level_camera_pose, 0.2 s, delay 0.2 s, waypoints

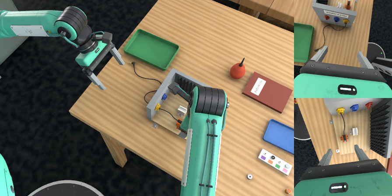R 111 792 315, -9 99 13, 52 -6 85, 75. L -135 760 480, 43 86 -26, -52 1 -85, 100. Camera 883, -2 89 46, 100 2 0
R528698329491599513552494585075 L466690370543586474448501415100

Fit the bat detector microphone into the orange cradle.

R530690322477592531552485584100
